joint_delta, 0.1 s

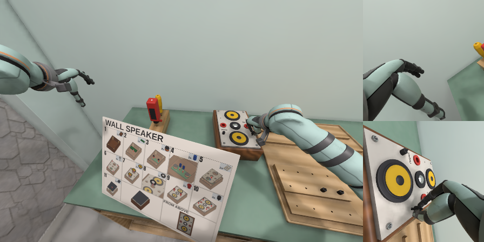R joints 60 52 -35 101 66 -90 38, 629 -225 105, 19 -31 -93, 87 50 1, 2, tips 14 28 104, 14 48 105, 6 37 56. L joints 75 110 -47 120 86 -66 77, 540 396 317, 34 6 -94, -92 -18 -35, 81, tips 13 8 104, 18 -86 105, 3 -87 105. Torso joints 163. Base. Head 9 29. Camera 206 15 523, 73 13 -67, 15 -99 -3

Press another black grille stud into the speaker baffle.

R495498499498493507497498t501506498i501494498m500500501 Li500500500m500501500 B500500500
